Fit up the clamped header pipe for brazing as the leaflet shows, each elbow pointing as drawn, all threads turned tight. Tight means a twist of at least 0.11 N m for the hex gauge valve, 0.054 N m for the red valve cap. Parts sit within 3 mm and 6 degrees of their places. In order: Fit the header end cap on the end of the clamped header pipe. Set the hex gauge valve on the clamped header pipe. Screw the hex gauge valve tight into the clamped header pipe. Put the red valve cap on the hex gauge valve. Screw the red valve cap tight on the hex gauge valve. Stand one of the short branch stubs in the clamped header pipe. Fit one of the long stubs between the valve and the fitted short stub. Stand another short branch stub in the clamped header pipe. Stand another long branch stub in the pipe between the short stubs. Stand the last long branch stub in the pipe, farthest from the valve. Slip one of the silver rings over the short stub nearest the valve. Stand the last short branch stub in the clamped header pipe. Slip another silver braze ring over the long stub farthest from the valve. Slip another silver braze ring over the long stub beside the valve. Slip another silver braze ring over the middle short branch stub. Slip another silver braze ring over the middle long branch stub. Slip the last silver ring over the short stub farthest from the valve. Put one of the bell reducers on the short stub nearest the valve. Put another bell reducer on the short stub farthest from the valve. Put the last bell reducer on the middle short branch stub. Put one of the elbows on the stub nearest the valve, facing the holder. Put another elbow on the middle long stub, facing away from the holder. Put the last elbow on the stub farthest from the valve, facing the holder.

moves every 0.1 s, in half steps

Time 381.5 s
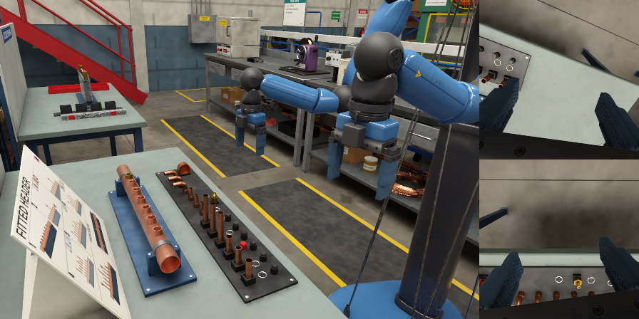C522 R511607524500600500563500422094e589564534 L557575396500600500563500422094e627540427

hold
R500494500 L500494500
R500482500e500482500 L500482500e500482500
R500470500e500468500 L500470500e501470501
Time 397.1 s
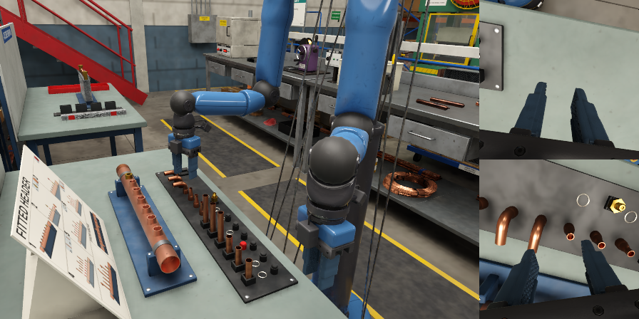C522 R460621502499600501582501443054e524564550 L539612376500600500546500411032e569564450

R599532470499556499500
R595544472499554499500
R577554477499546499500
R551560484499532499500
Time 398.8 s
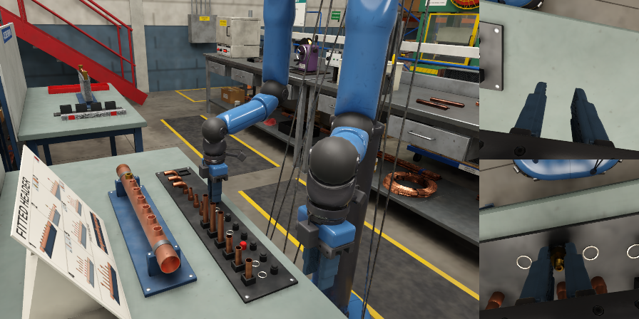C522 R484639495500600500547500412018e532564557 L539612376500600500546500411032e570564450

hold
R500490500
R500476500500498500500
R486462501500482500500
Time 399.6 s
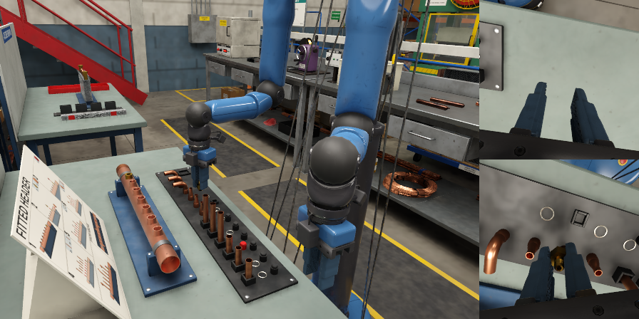C522 R470627495501600499587499451018e528564552 L539612376500600500546500411032e570564450

R418474502501402501500
R419476500499400501500
R419478500499398501500
R418476502501398501500
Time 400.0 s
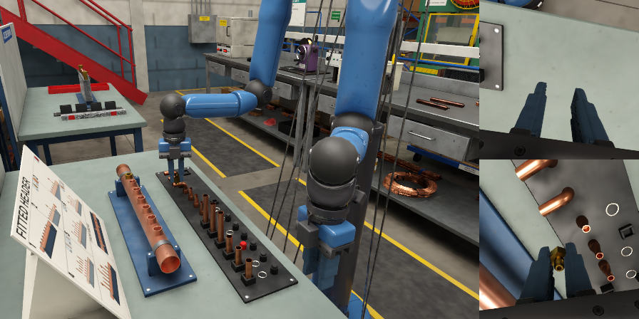C522 R454623496501600499599500516018e517563545 L539612376500600500546500411032e570564450

R418476502501398501500
R419476500499398501500
R419476500499398501500
R419476500500400500500
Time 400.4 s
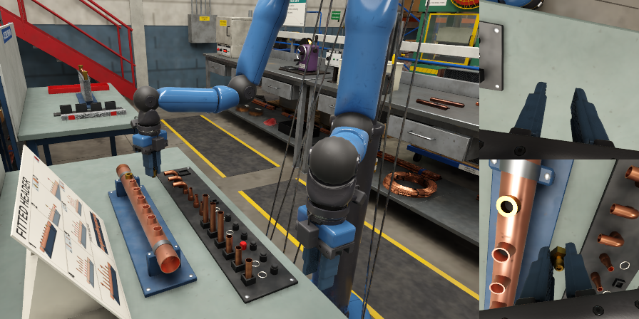C522 R434617496501600500551500586018e504559538 L539612376500600500546500411032e570564450

R421476502501400501500
R426480501500408503500
R438486501499422501500
R456494501500444500500
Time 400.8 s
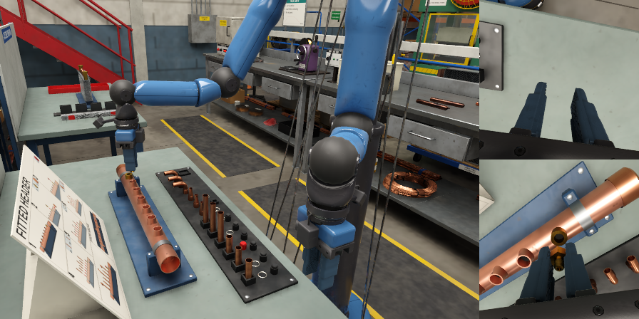C522 R418613496500600500489500599018e490552533 L539612376500600500546500411032e570564450

R476504500500466500500
R489506501499482501500
hold
R500500500
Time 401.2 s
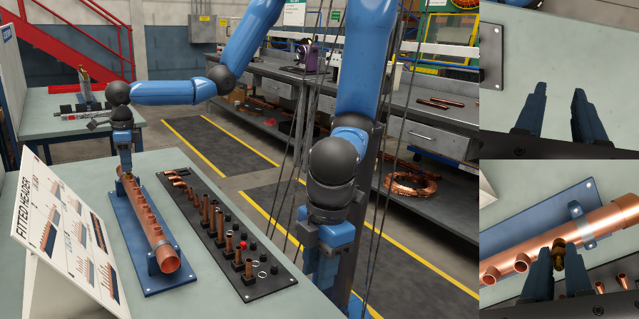C522 R416614496500600500477500597018e487550533 L539612376500600500546500411032e570564450

hold
hold
R501502501
R503506503
R501508501
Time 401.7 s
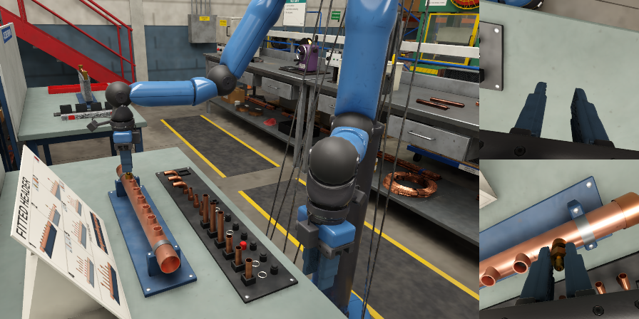C522 R416615496500600500477500597018e487551533 L539612376500600500546500411032e570564450

R501508501
R500506500
hold
hold
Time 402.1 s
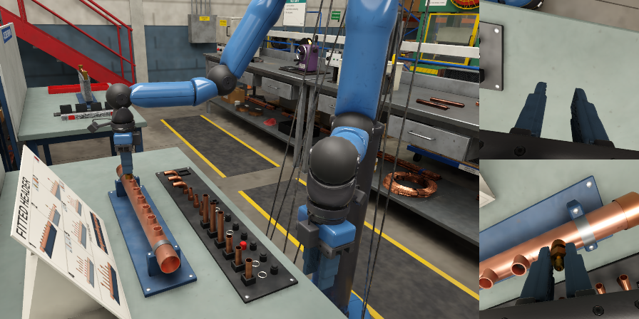C522 R416616497500600500477500597018e487550533 L539612376500600500546500411032e570564450

hold
R500504500500546500500
R500504500500592500500
R500504500500608500500
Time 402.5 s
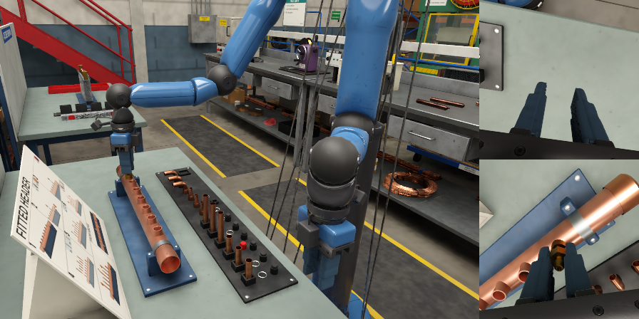C522 R416616497500600500501500600018e487550533 L539612376500600500546500411032e570564450

R500504500499608499500
R500504500499608499500
R500504500500610500500
R501504499500610500500
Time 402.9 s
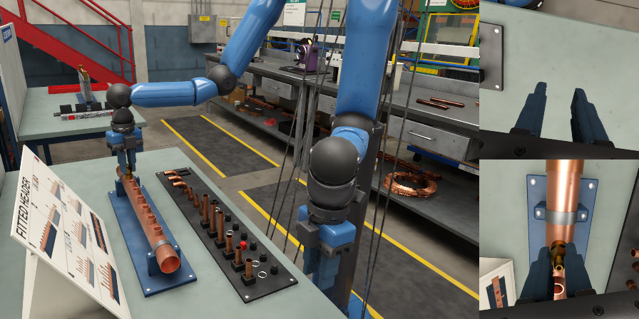C522 R416616497500600500581500559018e487551533 L539612376500600500546500411032e570564450

R501504499499610499500
R501504499499608499500
R501504499499608499500
R501504499499608499500
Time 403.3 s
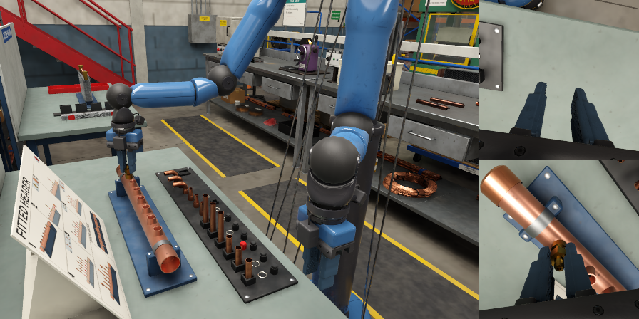C522 R416616497500600500598500480018e488551533 L539612376500600500546500411032e570564450

R501504499499610499500
R500504500499610499500
R499504499499608499500
R499504499499608499500
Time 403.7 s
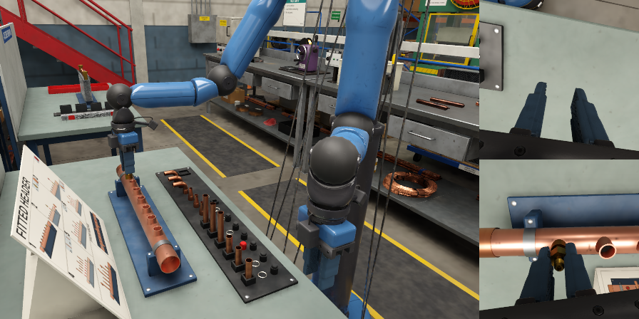C522 R416616497500600500560500420018e487551533 L539612376500600500546500411032e570564450

R499502499499610499500
R499502499500610500500
R499502499500608500500
R499502499499608499500
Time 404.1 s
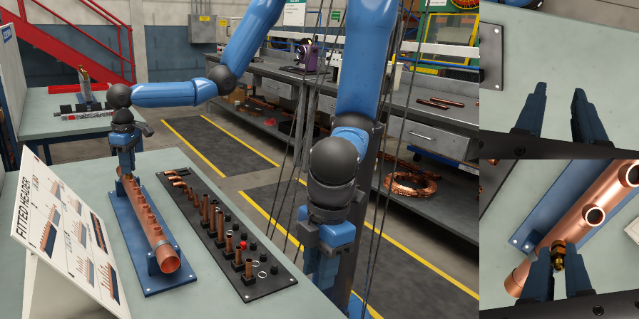C522 R417616497500600500482500402018e487551533 L539612376500600500546500411032e570564450

R499502499500610500500
R500502500500610500500
R500502500500608500500
R500502500500608500500
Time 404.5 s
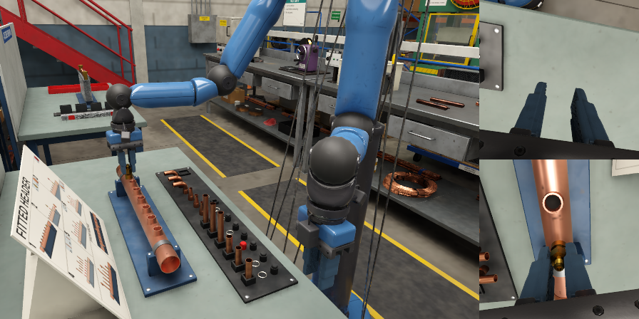C522 R416616496500600500410500456018e487550532 L539612376500600500546500411032e570564450

R500500500500608500500
R500500500500608500500
R500500500500608500500
R500500500500608500500
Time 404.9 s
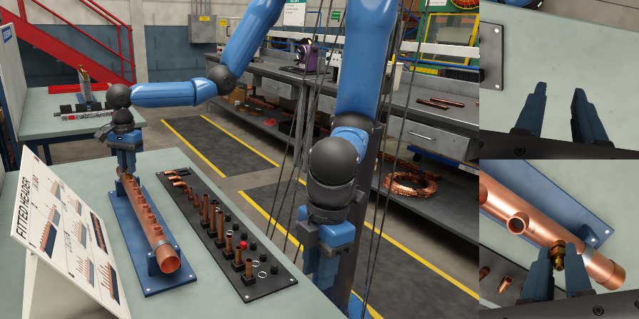C522 R416617496500600500404500527018e487550532 L539612376500600500546500411032e569564450

R500500500500600500500
R500500500500562500500
R500500500500522500500
hold
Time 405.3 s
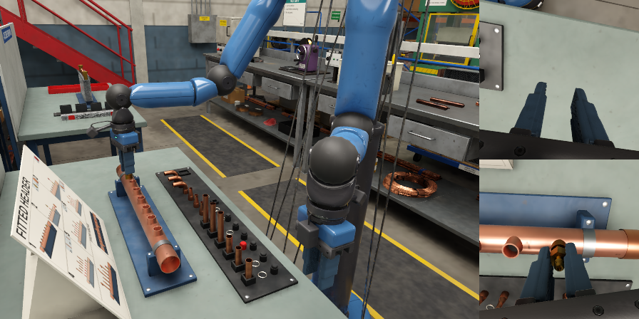C522 R416617497500600500434500575018e487550532 L539612376500600500546500411032e570564450

hold
R500500500500500500510
hold
hold
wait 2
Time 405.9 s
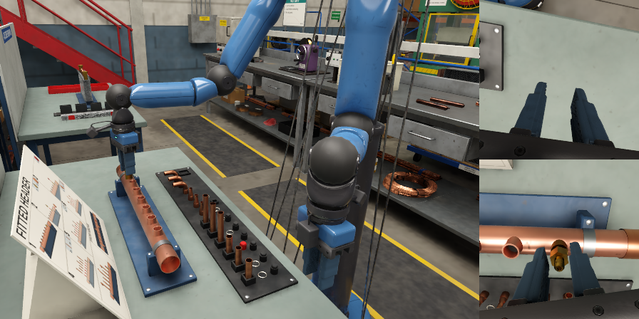C522 R416617496500600500435500576028e487550532 L539612376500600500546500411032e570564450

hold
R500498500500492500500
R501498501500450500500
R501500501500408500500
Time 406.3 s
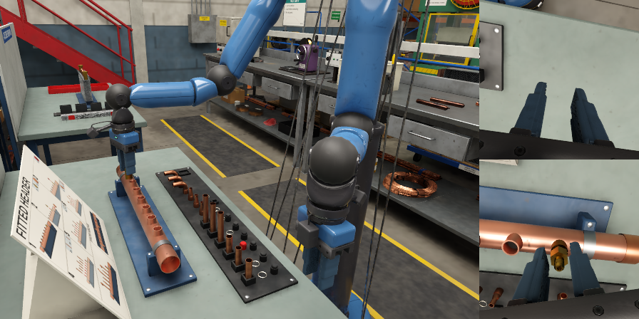C522 R416616497500600500423500564028e487550532 L539612376500600500546500411032e570564450

R501500501500392500500
R500500500500388500500
R500500500500386500500
R500500500500386500500
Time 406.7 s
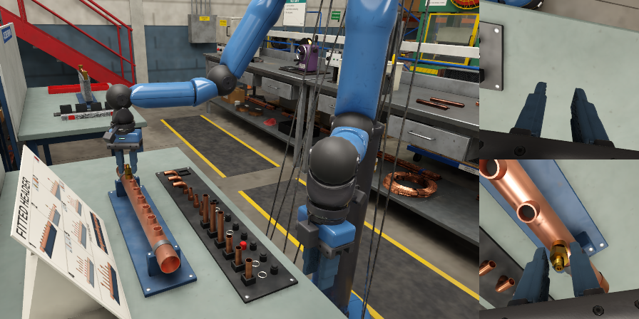C522 R416617497500600500401500484028e487551533 L539612376500600500546500411032e570564450

R500498500500386500500
R500498500500386500500
R500500500500386500500
R500500500500388500500
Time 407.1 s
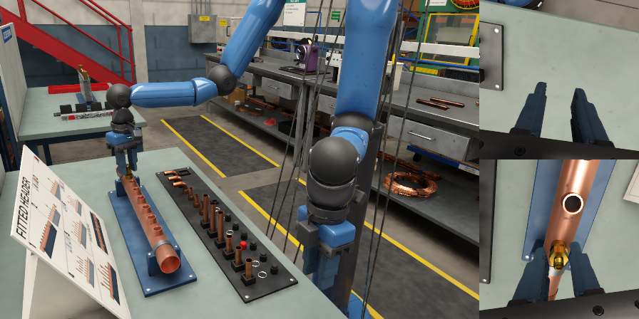C522 R416616497500600500440500420028e487551533 L539612376500600500546500411032e570564450

R500500500500388500500
R500500500500386500500
R501500501500386500500
R501498501500386500500
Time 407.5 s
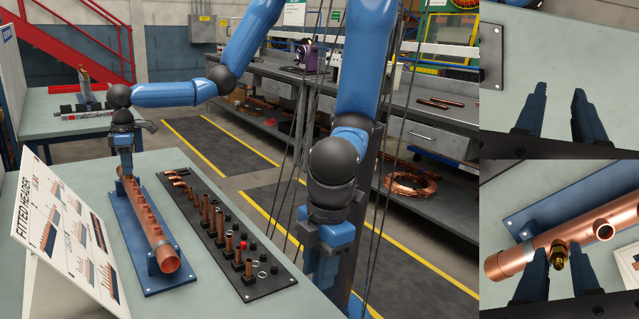C522 R416617497500600500533500406028e488551533 L539612376500600500546500411032e570564450

R500498500500386500500
R500500500500388500500
R500500500500386500500
R500500500500386500500
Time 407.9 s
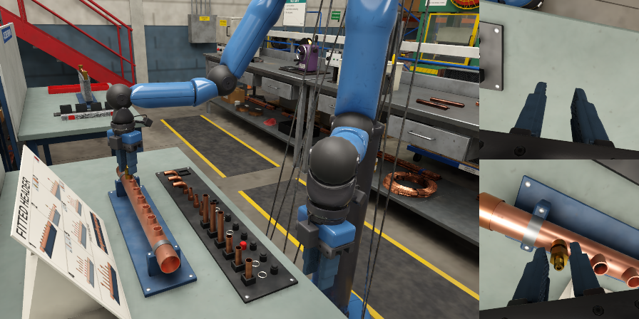C522 R416617497500600500594500465028e487551533 L539612376500600500546500411032e570564450

R500500500500388500500
R500498500500386500500
R500498500500386500500
R500500500500386500500
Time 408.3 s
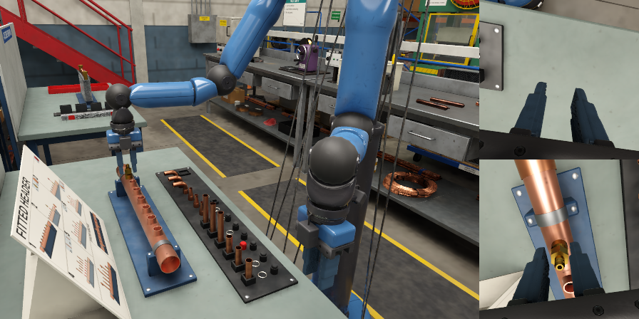C522 R416616497501600500587500549028e487550533 L539612376500600500546500411032e570564450

R501500501499386501500
R501500501499394501500
R500500500500436500500
R500498500500478500500
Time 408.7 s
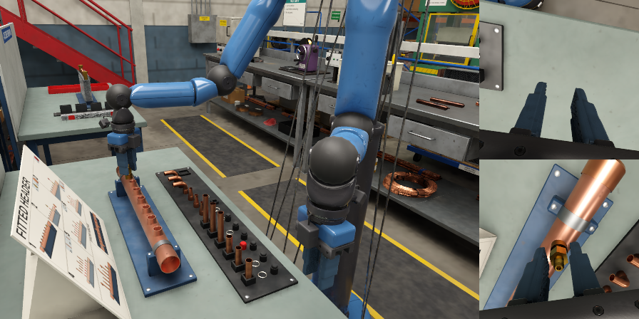C522 R416617497500600500534500594028e487550533 L539612376500600500546500411032e570564450

hold
R500500500
R500500500500502500472
hold
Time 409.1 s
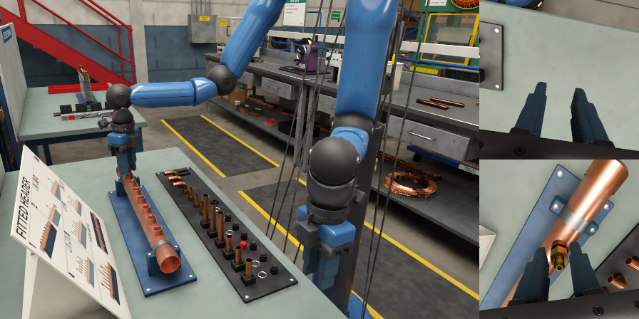C522 R416617497500600500533500594028e487550533 L539612376500600500546500411032e570564450

hold
hold
R500500500500508500500
R500500500500548500500
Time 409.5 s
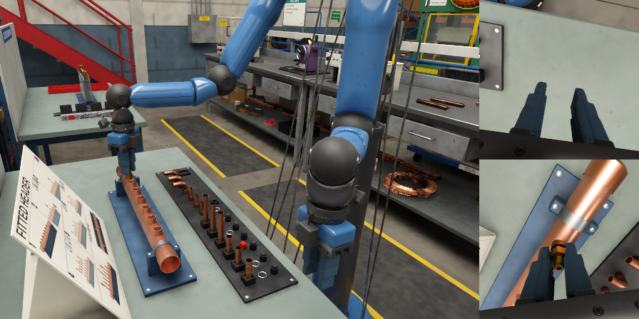C522 R416617497500600500535500594018e487550533 L539612376500600500546500411032e570564450

R500500500500590500500
R500500500500610500500
R500500500500614500500
R500500500501614499500
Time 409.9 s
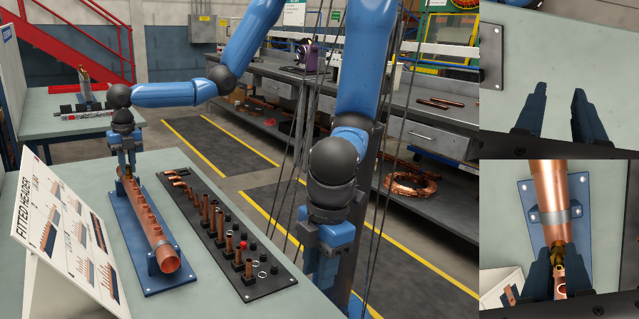C522 R416617497500600500591500542018e488551533 L539612376500600500546500411032e570564450

R500500500501614499500
R499500499500614500500
R499500499500612500500
R499500499500614500500
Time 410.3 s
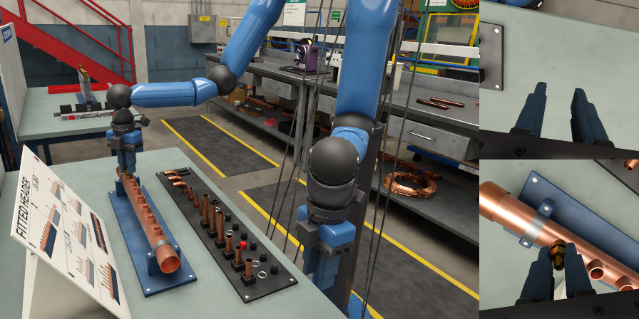C522 R416617497500600500591500458018e487551533 L539612376500600500546500411032e570564450

R499500499500614500500
R499500499499614499500
R499500499499614499500
R499500499500614500500
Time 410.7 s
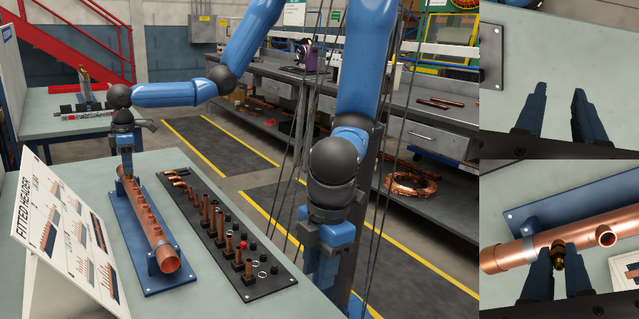C522 R416617497500600500525500403018e487551533 L539612376500600500546500411032e570564450

R499500499500612500500
R499500499499612499500
R499500499499614499500
R499500499500614500500
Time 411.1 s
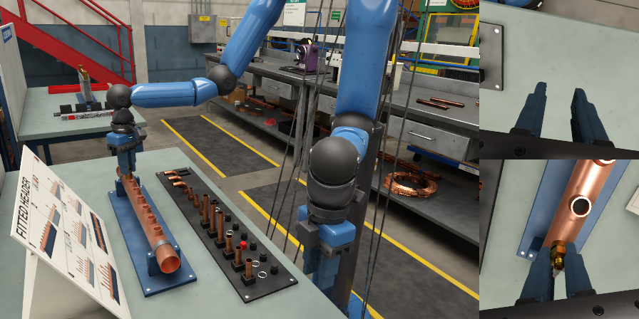C522 R416617497500600500452500412018e487550533 L539612376500600500546500411032e570564450

R499500499500614500500
R499500499499614499500
R499500501500614500500
R499500501500614500500
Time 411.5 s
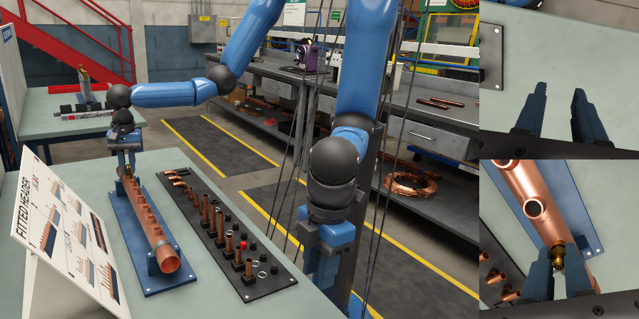C522 R416617497500600500402500481018e487550532 L539612376500600500546500411032e570564450

R500500500500614500500
R500500500500614500500
R500500500500606500500
R500500500500566500500
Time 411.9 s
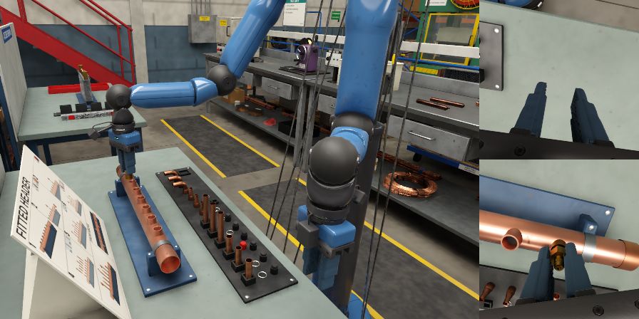C522 R416617497500600500422500562018e487550532 L539612376500600500546500411032e569564450

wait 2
R500500500500500500500
hold
R500500500500500500510
hold
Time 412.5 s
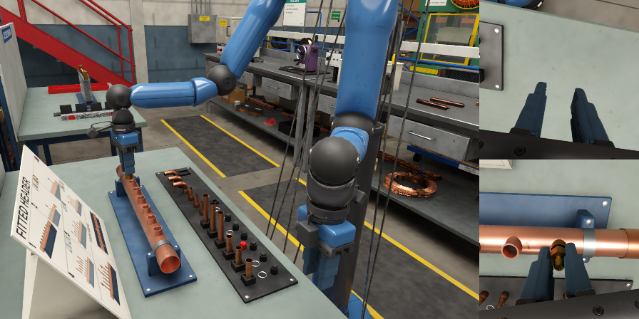C522 R416617497500600500435500576018e487550533 L539612376500600500546500411032e570564450

hold
hold
R500498500500492500500
R500498500500452500500
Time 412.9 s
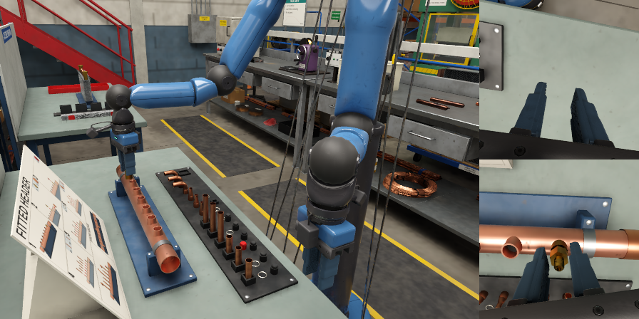C522 R416617497500600500433500574028e487550532 L539612376500600500546500411032e570564450

R499500501500408500500
R500500500500390500500
R500500500500388500500
R500500500500386500500
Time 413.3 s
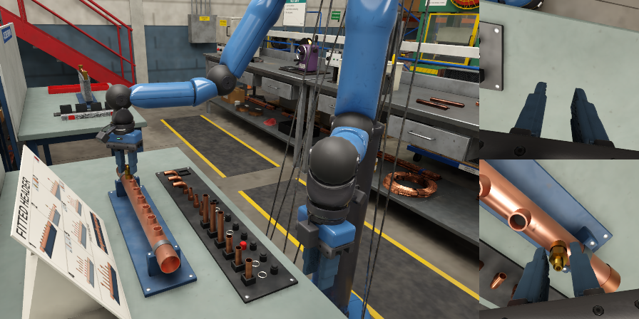C522 R416617497500600501400500507028e487550532 L539612376500600500546500411032e570564450

R500500500500386500500
R501498501500386500500
R501498501500386500500
R500500500499386499500
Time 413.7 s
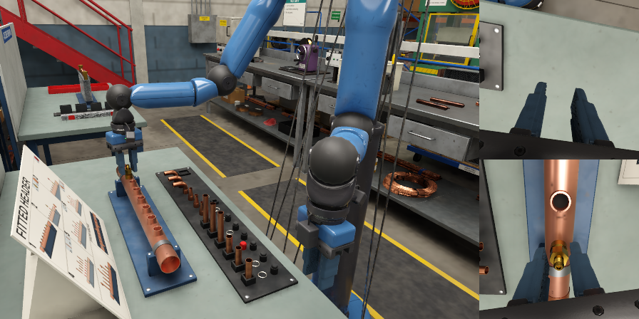C522 R416617497500600500424500435028e488551533 L539612376500600500546500411032e570564450

R500500500499388499500
R500500500500388500500
R500500500500386500500
R500498500500386500500
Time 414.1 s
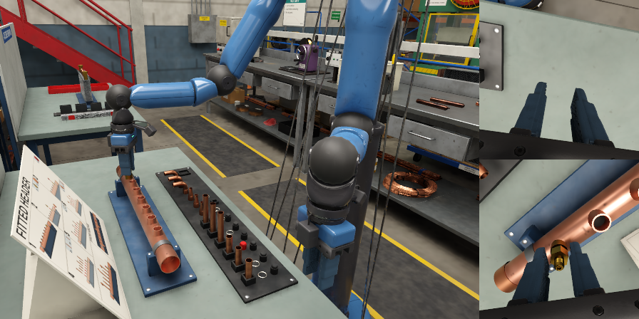C522 R416617497500600500500500400028e487550533 L539612376500600500546500411032e570564450

R500498500499386501500
R500500500499386501500
R501500501500386500500
R500500500500386500500
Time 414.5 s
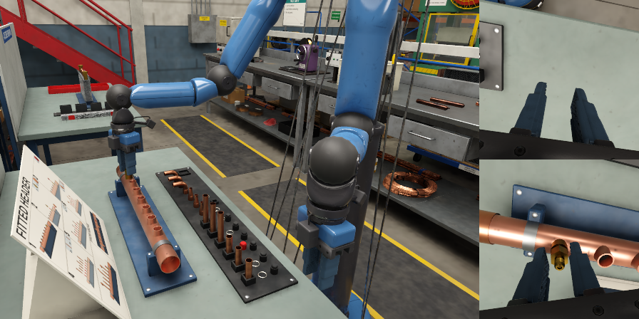C522 R416617497500600499583500445028e487551533 L539612376500600500546500411032e570564450

R500500500500386500500
R500498500501386501500
R500498500501388501500
R501500501500388500500
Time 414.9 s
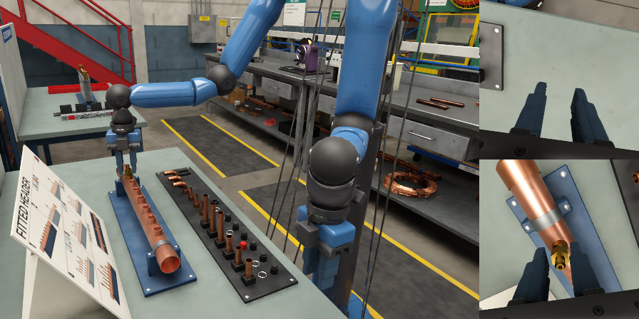C522 R416617497500600500596500528028e487550532 L539612376500600500546500411032e570564450

R501500501500386500500
R500500500500386500500
R500500500500394500500
R500498500500434500500
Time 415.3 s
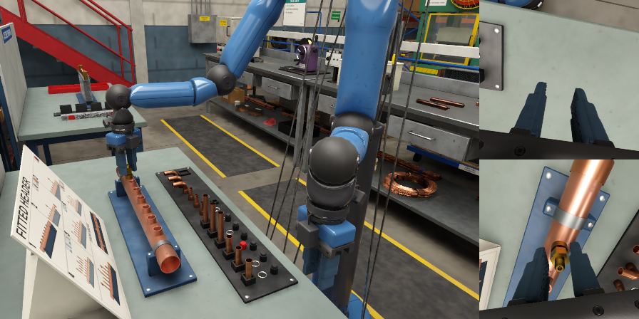C522 R416617497500600500542500591028e487550532 L539612376500600500546500411032e570564450

hold
hold
R500500500
R500500500500500500472
hold
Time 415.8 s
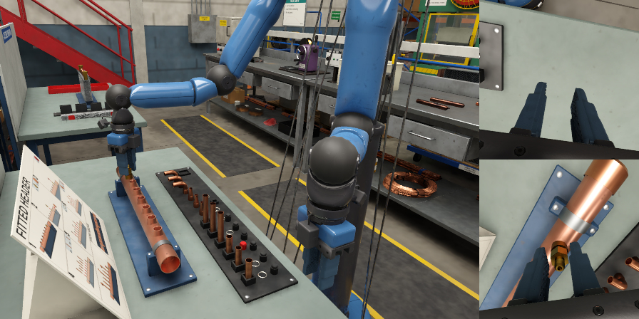C522 R416617497500600500533499594028e487550532 L539612376500600500546500411032e570564450

hold
hold
hold
hold
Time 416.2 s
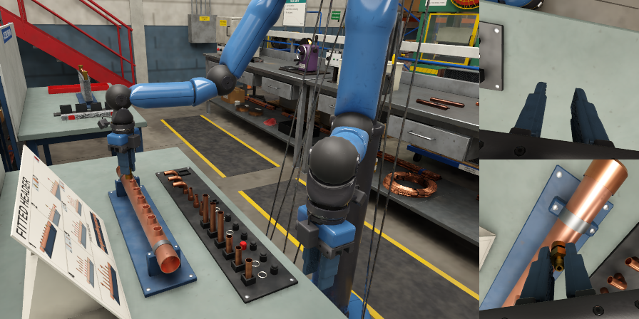C522 R416617497500600501533499594018e487550532 L539612376500600500546500411032e570564450

R500500500500508500500
R500500500500548500500
R500500500499592501500
R500500500499610501500
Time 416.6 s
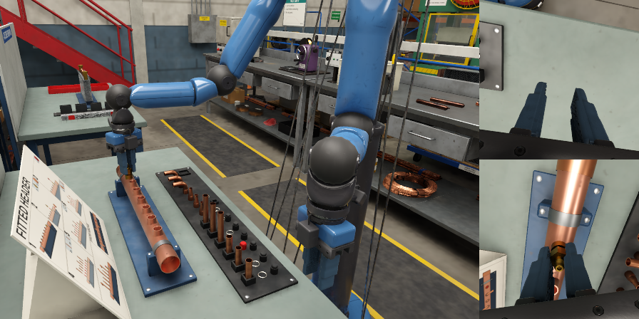C522 R416617497500600500573500569018e487550533 L539612376500600500546500411032e570564450

R500500500500614500500
R500500500500614500500
R500500500500614500500
R500500500500614500500
